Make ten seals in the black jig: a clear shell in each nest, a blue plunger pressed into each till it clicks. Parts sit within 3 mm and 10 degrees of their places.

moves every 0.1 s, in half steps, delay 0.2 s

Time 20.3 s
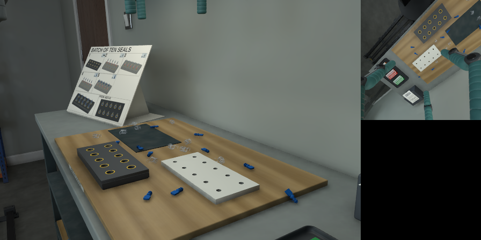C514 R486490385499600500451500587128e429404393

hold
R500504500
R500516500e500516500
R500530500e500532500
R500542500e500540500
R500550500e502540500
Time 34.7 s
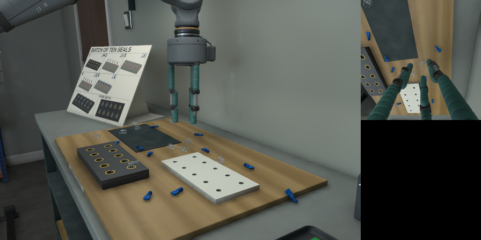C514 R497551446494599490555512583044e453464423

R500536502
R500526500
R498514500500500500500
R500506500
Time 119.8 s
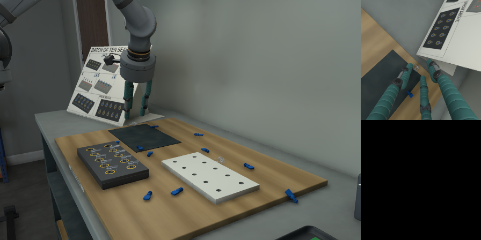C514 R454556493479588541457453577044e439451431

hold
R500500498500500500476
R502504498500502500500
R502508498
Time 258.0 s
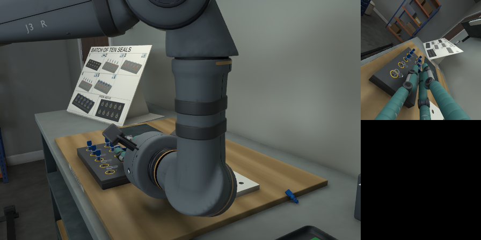C514 R462554402450511586496401511013e492486338

R500512500
R498514500
R498518500
R498518500
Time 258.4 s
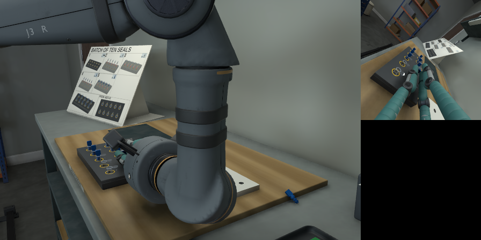C514 R462555402451510587497400509013e493489337

R498516500494498496510
R500508500
R500500502
R496496500
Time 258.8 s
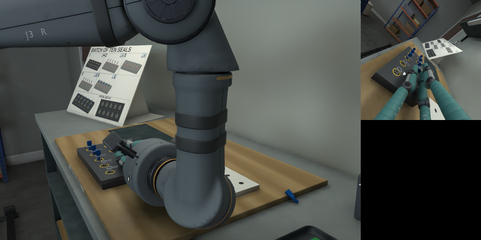C514 R462555402451510587496401509019e493489337

hold
R500500500500500500490
R502502502500500500500
hold
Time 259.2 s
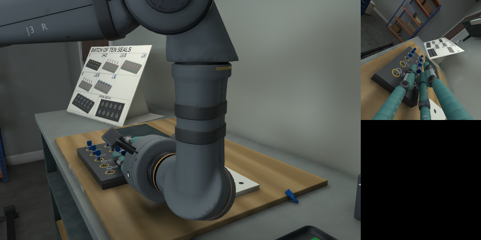C514 R462555402451512586496401511021e493487338

hold
R500500500500500500504
hold
hold
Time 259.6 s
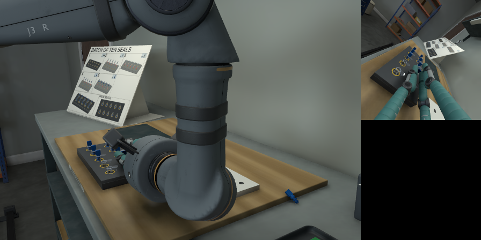C514 R462555402451512586495401511014e493487338

hold
R500498500
R500486500
R500472500
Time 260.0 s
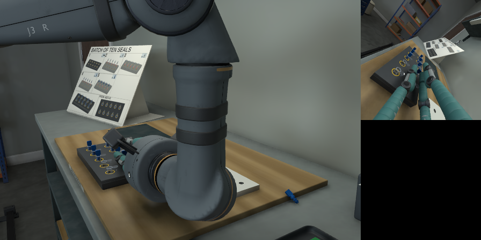C514 R462555402451512586495401511018e493487338

R498464500
R498464500498500498526
R502466504490500495500
R505470510481500491500
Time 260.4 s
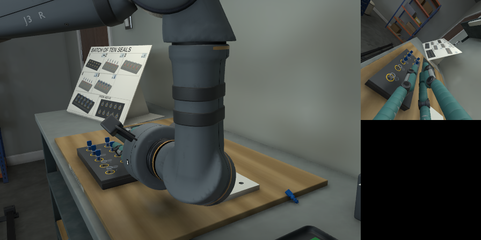C514 R462548402451513586495401512020e491479338

R503484516471500486500
R503496520459502484500
R506502526446510499500
R506504528435524518500
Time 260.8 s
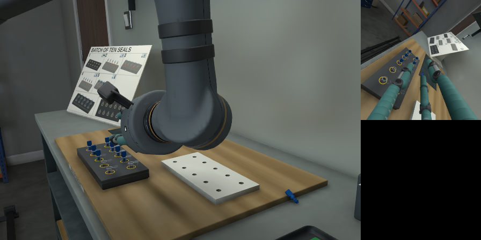C514 R463544405454537581485407534044e482459344

R506504528430540530500
R506504528430552534500
R506504526432558532500
R506504526436560528500e430450574
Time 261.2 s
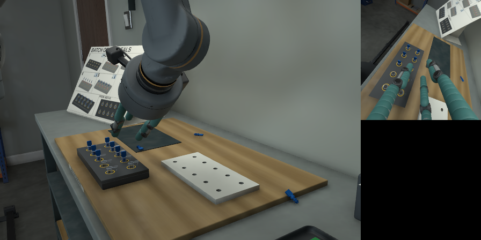C514 R464545411464567564516436575044e467441357

R506504526441562523500e433460584
R502506528445566519500e429470586
R501506524447568513500e429478586
R501506522448570509500e431486586
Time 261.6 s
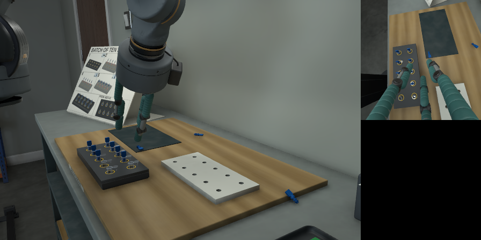C514 R465546416476587543561479576044e452433373

R503506524452572505500e433494590
R504508526454578503500e437500592
R504506528460588500500e443506589
R506506526466594500500e455512579
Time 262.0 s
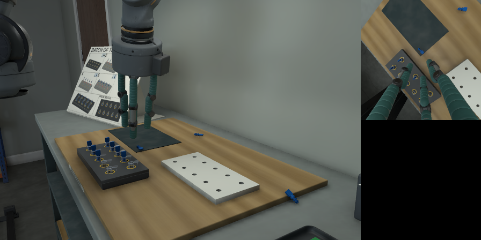C514 R466547422489597520594503535044e438431392

R505504522476598503500e473514558
R507504520484602503500e486512537
R505502516490602505500e493510524
R505506514494594504500
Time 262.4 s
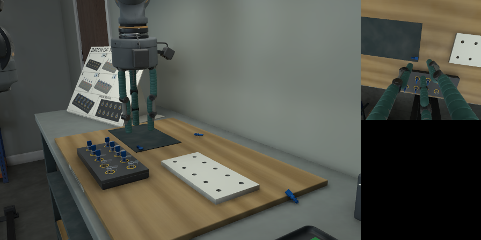C514 R467548427496600506592506462044e431433404

R502516508498574504500
R502528504498550502500
R502536502498526502500
R500536502
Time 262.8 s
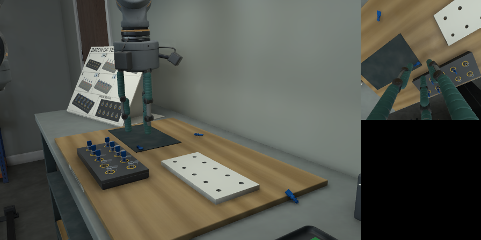C514 R468551429497600505557506418044e432436408

R500532500
R500522498
R498510500
hold
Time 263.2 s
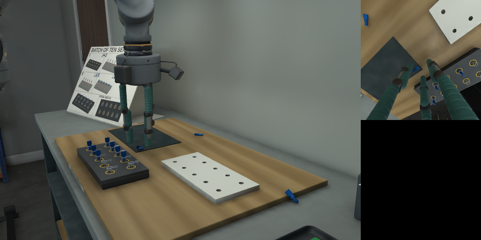C514 R468558429496600505554506416044e436439410

R500500500
hold
R500502500500500500474
R498506502
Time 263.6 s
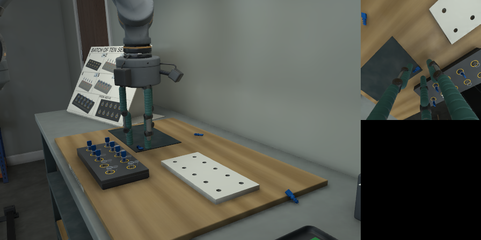C514 R468558430496600505554506416044e436439410

R496508504
R498510502
R500512500
R500512500
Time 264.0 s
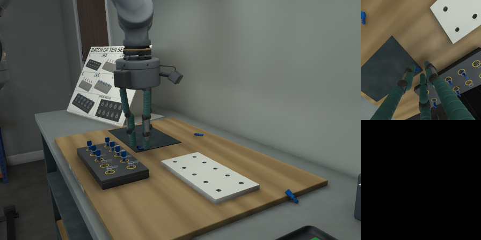C514 R468560430496600505554506416020e437440411

R500510500
R500508500
R500506500
R500504500
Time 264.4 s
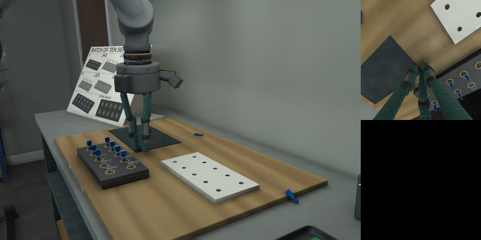C514 R468562430496600505554506416018e438441411

hold
hold
R500500500500500500492
hold
hold
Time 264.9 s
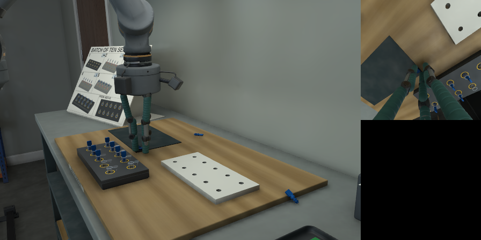C514 R468563430496600505554506416018e439441412

hold
hold
hold
R500486500500500500507
R500472500
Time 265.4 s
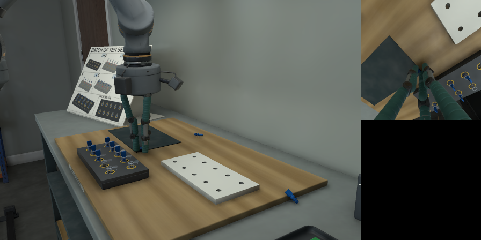C514 R468563430496600505554506416014e439441412

R500464500
R500462498500496500490
R496458492504482502500
R491456484510464503500
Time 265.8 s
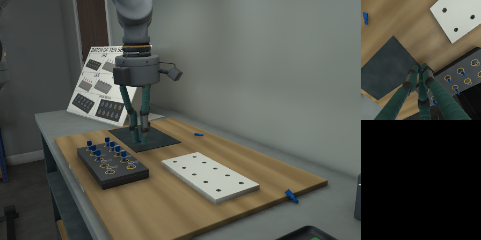C514 R468555430497600505555506417014e434438409

R486470473518444503500
R484486461526428502504
R481494457532426502500
R481496457536432500500
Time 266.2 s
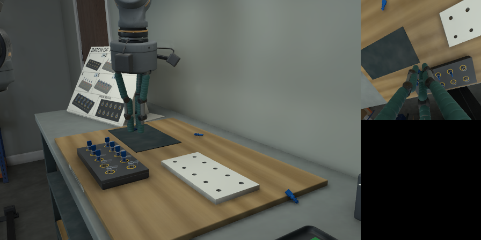C514 R465549424491598515583516447013e433433400

R481496457538434498500
R481496457542436496490
R479496455546436491500
R479496453549436489500
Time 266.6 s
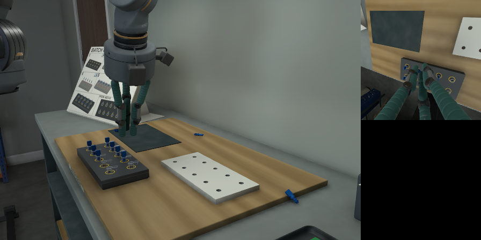C514 R461547415480591536597522499013e441432387

R477498451553436483500
R477498449559436477504
R479496451564436470500
R479496455570438466500
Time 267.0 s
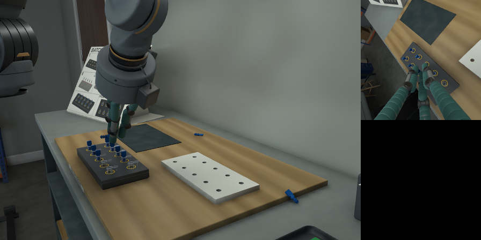C514 R456546405468575558587499549013e456437368

R484498465576442460500
R491498479579448453500
R495498488583456447500
R498498496585464441500
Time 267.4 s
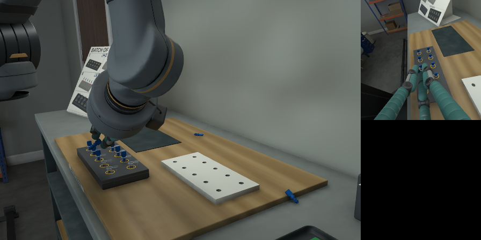C514 R453545397456546577552443563013e474454345

R500498500578472437500
R500498500566478438500
R498506500549486449500
R498516500530494468500
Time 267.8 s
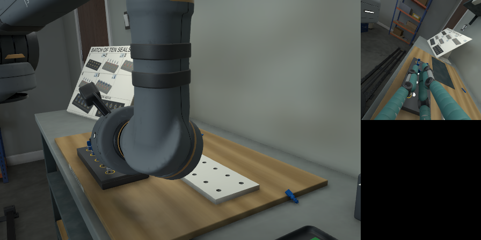C514 R453545396451517585506403522013e484473335

R500520500515498483490
R500520500
R500516500
hold
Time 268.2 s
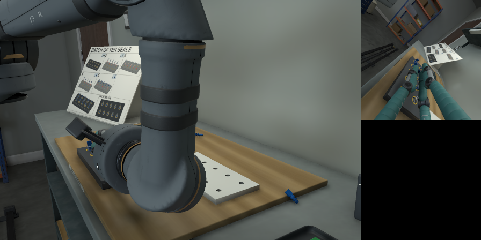C514 R452548396451511586490401507013e487481333

R500502500500500500504
hold
hold
hold
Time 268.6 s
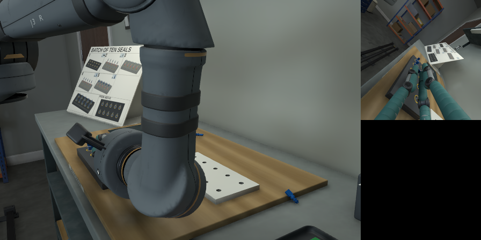C514 R452549396451511586490401507013e487482333

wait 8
R502502502
R502506502
R500510502
R500510500500500498490
R500510500
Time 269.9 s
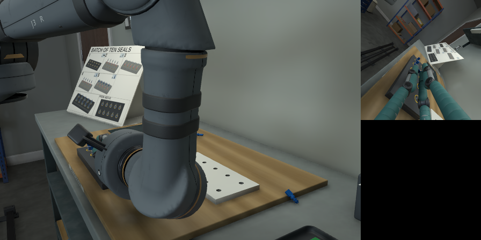C514 R453550397451511586490401507013e487483333

R500512500
R500512500
R502510500
R500512498
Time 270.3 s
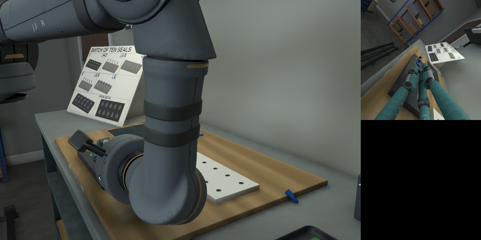C514 R453553397451512586489401507013e488485333

R500512498
R500516498
R498518500496498498500
R500518500
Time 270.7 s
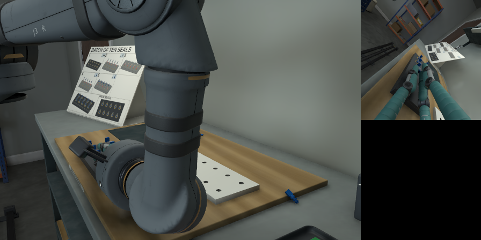C514 R453554396451510587490401506013e488488332

R500516500494498496510
R500508500
R500502502
R500496502
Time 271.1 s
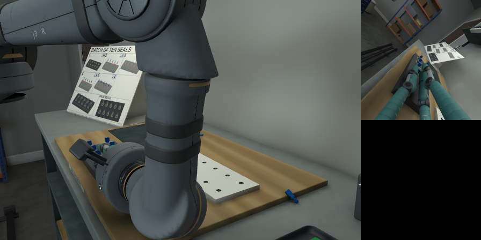C514 R453555396451510587490401506015e488488332

R498496500
R500498500500500500490
hold
hold
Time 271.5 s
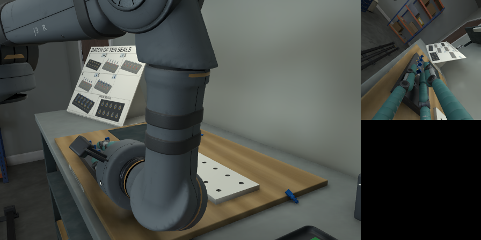C514 R452554397451512586489401508023e488486333

hold
hold
R500500500500500500504
hold
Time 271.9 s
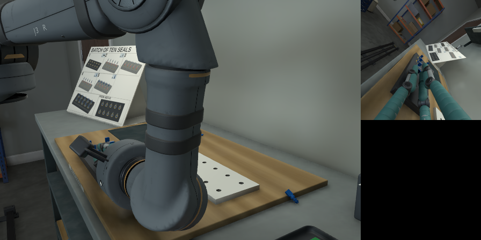C514 R453554397451512586489401507014e488486333

hold
hold
R500492500
R500478500
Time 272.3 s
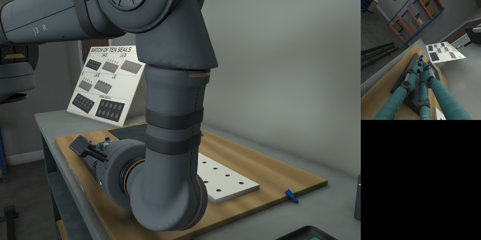C514 R453554397451512586489401507018e488486333

R500468500
R500466500
R504466504490502509526
R513466513477504523500
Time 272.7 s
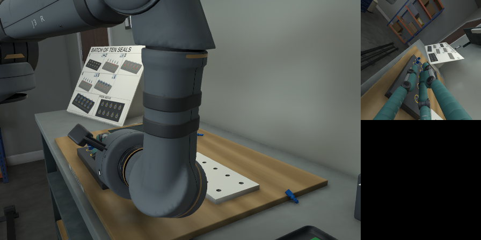C514 R453548397451512586489401508018e487480334

R528476530458510537500
R547490549439518548500
R560500563427524550500
R568502570423530547500
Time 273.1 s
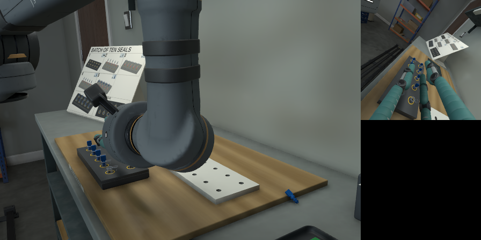C514 R459543403452527584515409538042e483465345

R570502574424536538500
R568502572426542532500
R566504570430546528500
R566504570433550524500
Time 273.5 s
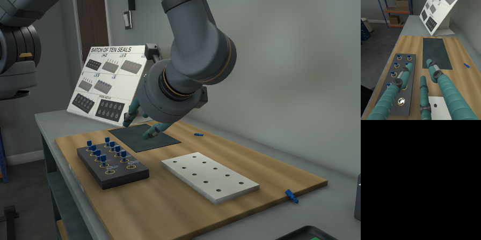C514 R473544418458560569552454572044e473450370

R564506568437554518500
R564506568441556513500
R562504566442558509500
R564506568444562503500
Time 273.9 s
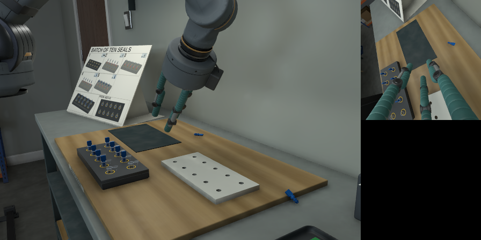C514 R487545433470583547582498558044e465446390

R564508568444566499500
R564510568448574497500
R562512566450582493500
R549520551461576492500
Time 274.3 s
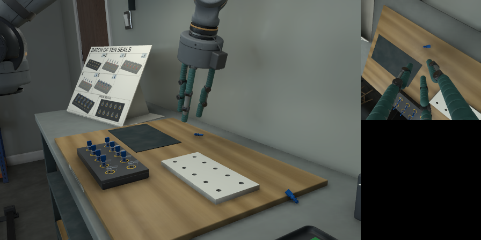C514 R501546448484597519599514509044e463453409

R534532532475560491500
R521540513488536495500
R510542503494514496500
R504538500
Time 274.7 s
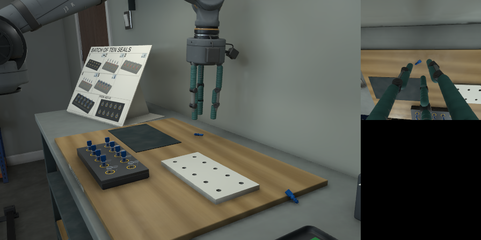C514 R508552457493600503592507463044e465466422

R500530500
R502518500
hold
hold
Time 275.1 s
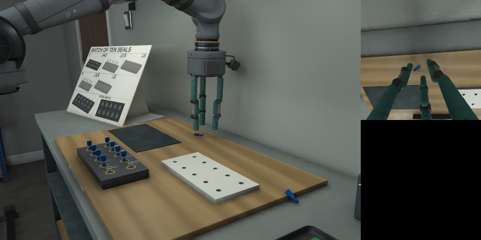C514 R508558457494600502592506462044e466469423

hold
R498500500500500500475
R498504500
R500508500
R500512500
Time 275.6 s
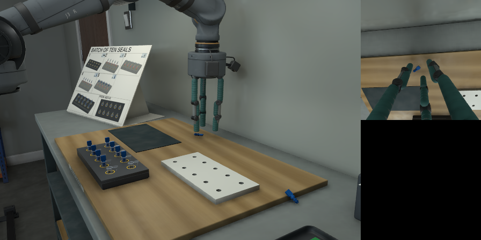C514 R509559457494600502592506462042e466469423

R500512500
R498512500
R498510500
R500510500
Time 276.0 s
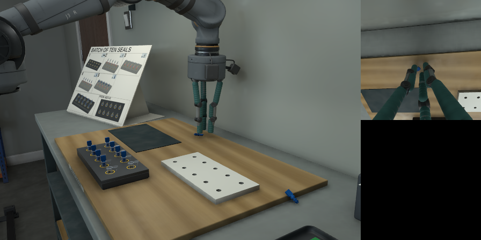C514 R508561457494600502592506462019e466470424

R502508500
R500506500
R500504500
hold
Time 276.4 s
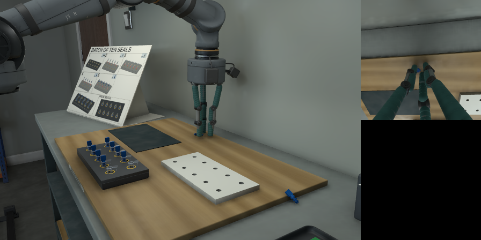C514 R508563457494600502592506462019e466470424

hold
R500500500500500502491
hold
hold
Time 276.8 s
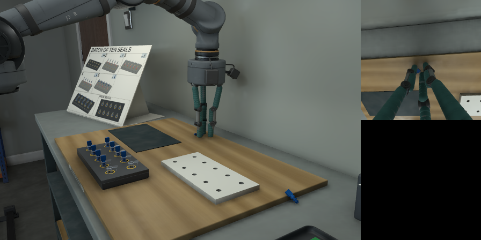C514 R508563457494600502592506462019e467471424

hold
hold
hold
R500486500500500500507
R500472500
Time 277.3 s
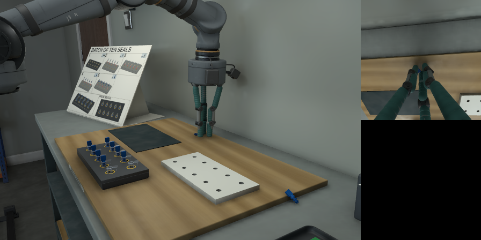C514 R508563457493600502592507462014e467471424

R500464500
R500462498500498500490
R496458492504488502500
R489454485510472503500
